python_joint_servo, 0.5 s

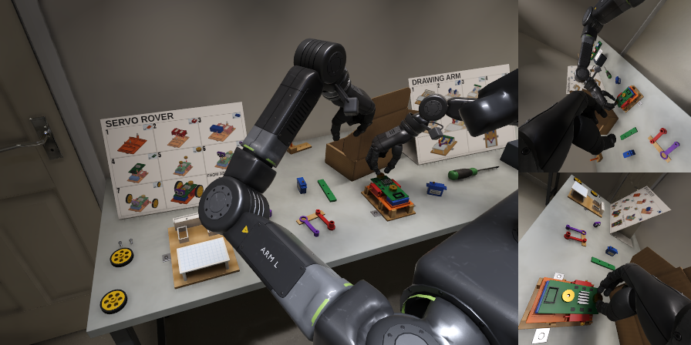R joints 115 72 -112 103 111 -51 -28, 479 -309 91, 0 0 -100, 62 78 -1, 13, tips 15 33 124, 24 59 125, 6 62 126, -10 40 66, -21 39 60. L joints 96 6 -48 89 89 -91 -29, 438 -92 301, 29 -8 -95, 26 97 0, 22, tips 15 -21 124, 16 -72 125, 6 -44 74, -10 -40 66, -22 -39 59. Torso joints 226. Base. Camera -22 424 667, 70 -42 -57, -54 -84 -4
right.servo_j([2.013, 1.260, -1.962, 1.802, 1.940, -0.898, -0.491])
right.gripper.move(0.013)
right.move_thumb(0.015, 0.033, 0.124)
right.move_index(0.024, 0.059, 0.125)
right.move_middle(0.006, 0.062, 0.126)
right.move_ring(-0.010, 0.040, 0.066)
right.move_little(-0.021, 0.039, 0.060)
left.servo_j([1.667, 0.113, -0.845, 1.551, 1.560, -1.585, -0.507])
left.gripper.move(0.022)
left.move_thumb(0.015, -0.021, 0.124)
left.move_index(0.016, -0.072, 0.125)
left.move_middle(0.006, -0.044, 0.074)
left.move_ring(-0.010, -0.040, 0.066)
left.move_little(-0.022, -0.039, 0.059)
torso.move(0.226)
base.move(0.000, 0.000, 0.000)

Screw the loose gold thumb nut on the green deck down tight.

right.servo_j([1.865, 1.102, -1.817, 1.502, 2.273, -1.271, -1.284])
right.gripper.move(0.000)
right.move_thumb(0.016, 0.046, 0.121)
right.move_index(0.022, 0.052, 0.124)
right.move_middle(0.006, 0.052, 0.123)
right.move_ring(-0.010, 0.040, 0.065)
right.move_little(-0.021, 0.039, 0.058)
left.servo_j([1.668, 0.113, -0.845, 1.554, 1.560, -1.586, -0.504])
left.move_index(0.015, -0.071, 0.125)
left.move_little(-0.021, -0.039, 0.059)
